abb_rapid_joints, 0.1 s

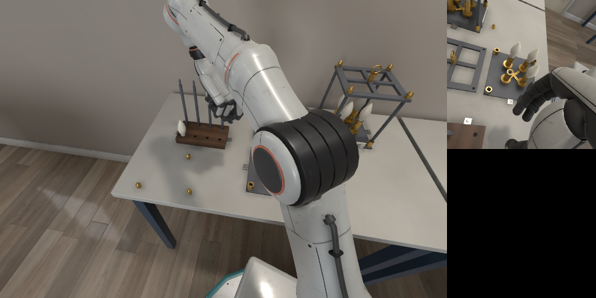R joints -53 32 55 -68 138 95, 482 441 1067, 11 27 -96, -9 -96 -28, 44, tips 21 34 176, 34 99 178, 9 99 178, -14 57 94, -31 56 85. Torso joints 424. Base. Head 27 49. Camera 10 193 1487, 58 29 -76, 45 -89 0
MoveAbsJ [-52.6,32.2,54.8,-68.0,138.5,94.5], vmax, fine, tool0;
g_MoveTo 43.7;
Set_thumb [21.3,33.9,176.4];
Set_index [34.2,98.6,178.0];
Set_middle [8.9,99.1,178.1];
Set_ring [-13.9,56.6,93.6];
Set_little [-30.6,55.5,84.7];
Set_torso [424.5];
Set_base [0.0,0.0,0.0];
Set_head [26.6,49.3];

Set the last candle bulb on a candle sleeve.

MoveAbsJ [-57.5,35.0,53.7,-69.0,129.3,85.5], vmax, fine, tool0;
g_MoveTo 43.5;
Set_thumb [21.0,34.4,176.8];
Set_index [34.2,98.7,178.0];
Set_middle [8.9,99.8,178.1];
Set_ring [-13.9,56.7,93.7];
Set_little [-30.4,55.5,84.8];
